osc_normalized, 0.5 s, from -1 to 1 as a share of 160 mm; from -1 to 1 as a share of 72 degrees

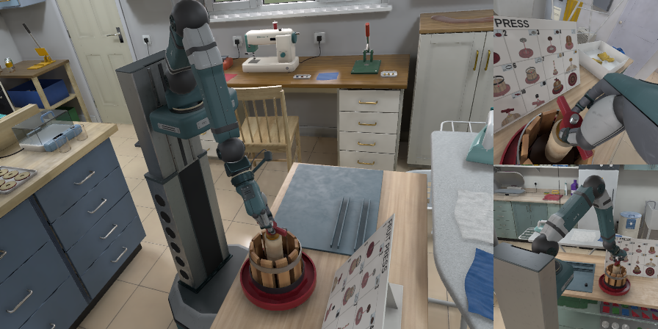R 552 -228 1012, 29 21 -93, 59 -80 0, 14, tips 15 27 124, 15 66 125, 7 45 63. Base. Camera 1038 -835 1699, -57 64 -53, 79 59 -14

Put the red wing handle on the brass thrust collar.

[0.000, -0.002, -0.004, 0.000, 0.000, 0.000, 0.08, -0.009, -0.248, 0.023, -0.014, 0.258, 0.032, 0.000, -0.006, 0.044, 0.000, 0.000, 0.000]
